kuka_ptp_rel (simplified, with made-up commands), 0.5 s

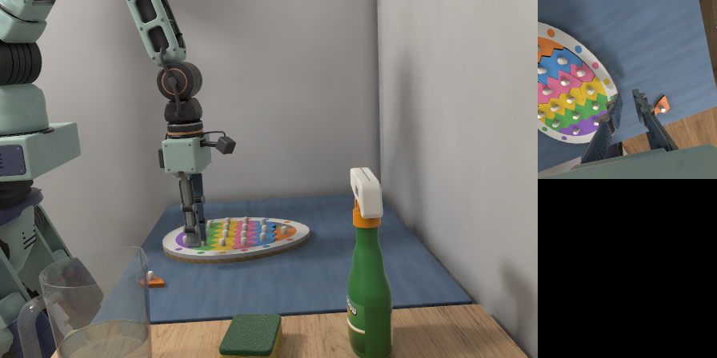R joints 25 38 6 125 -12 17 2, 395 -127 70, 1 0 -100, -18 -98 0, 25. Torso joints 386. Base. Camera 542 -1088 373, -1 98 -21, 100 -1 -6

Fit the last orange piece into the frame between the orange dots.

PTP_REL {A1 11.27, A2 -0.27, A3 -1.75, A4 6.75, A5 -1.91, A6 -6.27, A7 -6.49}
